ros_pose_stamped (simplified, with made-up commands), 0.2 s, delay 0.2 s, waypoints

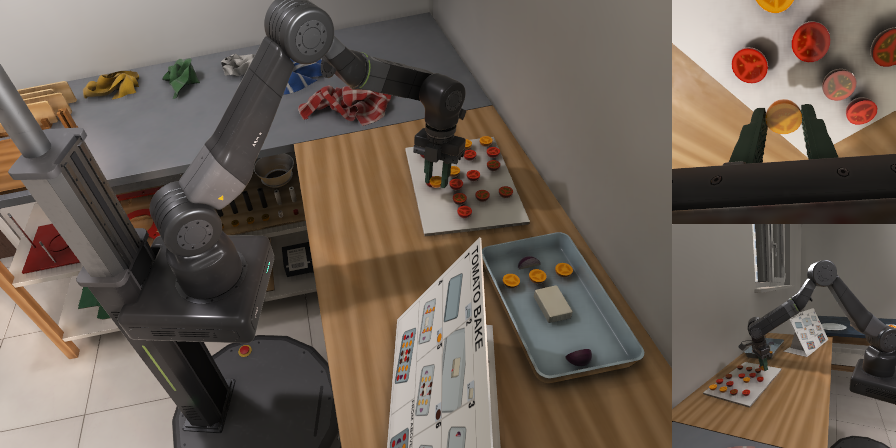R 570 285 72, -6 -13 -99, 89 -45 1, 31. Base. Camera 540 -705 938, -17 69 -71, 99 11 -13
pose: {position: {x: 0.5705, y: 0.2846, z: 0.0721}, orientation: {x: 0.851, y: 0.521, z: -0.058, w: 0.039}}
gripper: {position: 0.0314}
base: {forward: 0.0000, left: 0.0000, turn_left: 0.000}

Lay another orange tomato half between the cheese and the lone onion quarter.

pose: {position: {x: 0.5772, y: 0.2744, z: 0.0768}, orientation: {x: 0.850, y: 0.521, z: -0.062, w: 0.037}}
gripper: {position: 0.0297}
base: {forward: 0.0010, left: -0.0008, turn_left: -0.001}
